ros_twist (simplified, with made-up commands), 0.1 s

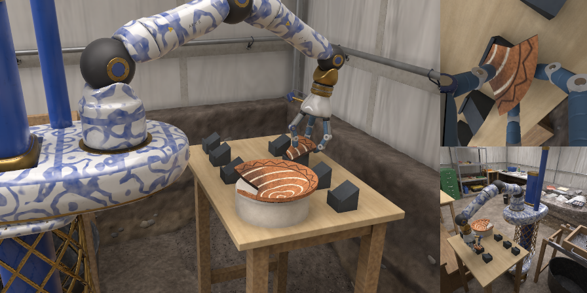R 596 109 68, -23 0 -97, 97 1 -23, 51, tips 0 -33 146, 29 17 147, -29 17 146. Base. Camera 23 -925 529, 27 89 -37, 96 -29 -1

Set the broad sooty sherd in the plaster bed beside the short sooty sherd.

twist: {linear: {x: 0.000, y: 0.000, z: 0.000}, angular: {x: 0.00, y: 0.00, z: 0.00}}
gripper: {position: 0.051}
thumb: {thumb_x: 0.000, thumb_y: 0.021, thumb_z: 0.010}
index: {index_x: 0.000, index_y: 0.000, index_z: 0.000}
middle: {middle_x: 0.000, middle_y: 0.000, middle_z: 0.000}
cmd_vel: {linear: {x: 0.000, y: 0.000}, angular: {z: 0.00}}
